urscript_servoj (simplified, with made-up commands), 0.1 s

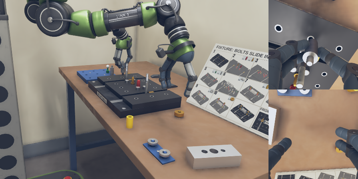R joints 29 -7 110 -32 -78 -127, 381 -454 176, 0 0 -100, -13 99 0, 73, tips 0 -46 146, 12 44 147, -12 45 147. L joints -27 -6 99 -29 -63 -132, 454 85 114, 1 1 -100, 97 26 1, 12, tips 0 14 145, 12 -15 147, -12 -15 146. Torso joints 795. Base. Camera -77 -1020 413, 45 83 -33, 88 -46 5
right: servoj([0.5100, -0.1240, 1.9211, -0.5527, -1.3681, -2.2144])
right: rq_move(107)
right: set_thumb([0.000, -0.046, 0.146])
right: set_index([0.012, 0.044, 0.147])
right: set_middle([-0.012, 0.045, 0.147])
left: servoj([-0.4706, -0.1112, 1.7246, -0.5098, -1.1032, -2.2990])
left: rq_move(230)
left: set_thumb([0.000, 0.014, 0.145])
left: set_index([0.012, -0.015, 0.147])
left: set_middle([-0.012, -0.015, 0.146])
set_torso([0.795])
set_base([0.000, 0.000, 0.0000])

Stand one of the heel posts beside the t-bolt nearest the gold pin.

right: servoj([0.5218, -0.1162, 1.9034, -0.5615, -1.3578, -2.2094])
right: rq_move(106)
right: set_index([0.012, 0.045, 0.147])
left: servoj([-0.4800, -0.1112, 1.7148, -0.5100, -1.0984, -2.2875])
left: rq_move(255)
left: set_thumb([0.000, 0.005, 0.141])
left: set_index([0.012, -0.006, 0.144])
left: set_middle([-0.012, -0.008, 0.144])
set_base([0.000, 0.000, -0.0001])
